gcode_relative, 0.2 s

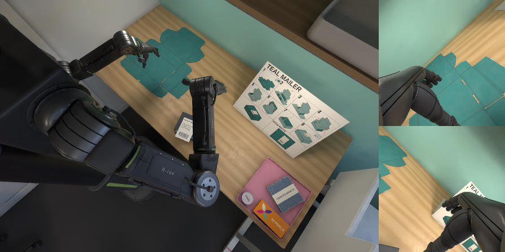R 465 -268 1076, -4 -1 -100, 100 -3 -4, 81, tips 13 -10 103, 18 89 104, 3 90 105, -11 90 102, -24 88 86. L 474 111 996, -3 1 -100, -100 2 3, 81, tips 13 10 103, 18 -89 104, 3 -90 105, -11 -90 102, -24 -88 86. Base. Camera 113 -432 1736, 27 21 -94, 64 -77 1

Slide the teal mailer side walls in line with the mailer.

T1 G91 G1 X18.7 Y40.3 Z-2.8 A-0.5 B0.6 C-0.2 S80.6
T2 G91 G1 X18.3 Y39.1 Z7.9
